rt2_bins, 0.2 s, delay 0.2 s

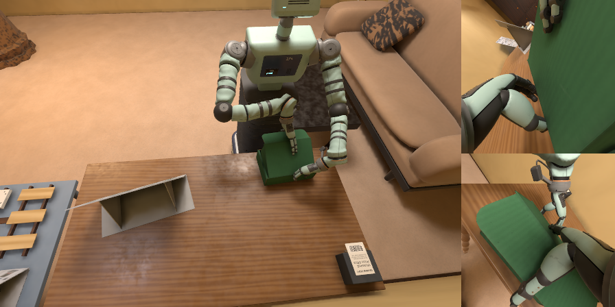R 402 13 900, -13 -3 -99, 97 22 -13, 81, tips 12 -19 100, 22 121 81, 4 129 85. L 579 58 831, 1 -11 -99, -17 98 -11, 43, tips 11 -11 105, 18 -67 105, 3 -67 105. Base. Camera 1016 -348 1769, -54 7 -84, 10 100 2

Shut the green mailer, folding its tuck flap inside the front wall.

0 137 129 120 131 116 126 0 128 128 128 128 127 129 128 127 130 128 128 128 128 128 128 115 128 128 128 129 127 128 128 128 128 128 128 128
